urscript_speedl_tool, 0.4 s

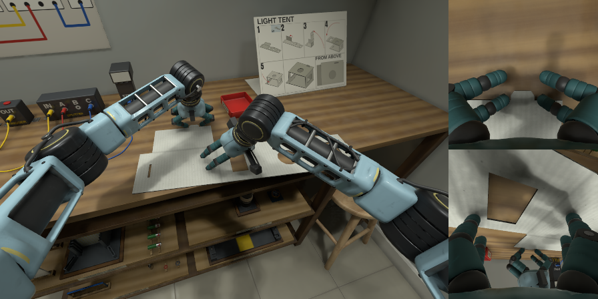R 9 404 412, -27 85 45, -86 0 -51, 112, tips 18 -66 131, 19 66 131, -19 66 131, -19 -66 131. L -107 423 584, -6 91 41, 99 0 16, 37, tips 19 26 111, 19 -27 111, -19 -26 111, -19 27 111. Base. Head 13 43. Camera 428, 0 69 72, 100 0 0

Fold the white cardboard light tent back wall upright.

speedl(in_tool([0.000, 0.000, 0.000, 0.00, 0.00, 0.00]), a=5) # right
rq_move(0) # right
set_thumb([0.001, 0.000, 0.002]) # right
set_index([0.000, 0.000, 0.000]) # right
set_middle([0.000, 0.000, 0.000]) # right
set_ring([0.000, 0.000, 0.000]) # right
speedl(in_tool([-0.003, 0.001, 0.004, 0.00, 0.00, 0.00]), a=5) # left
rq_move(213) # left
set_thumb([0.000, -0.010, -0.003]) # left
set_index([0.000, 0.009, -0.002]) # left
set_middle([0.000, 0.008, -0.002]) # left
set_ring([0.000, -0.009, -0.003]) # left
set_base([0.000, 0.000, 0.000])
set_head([0.00, 0.00])
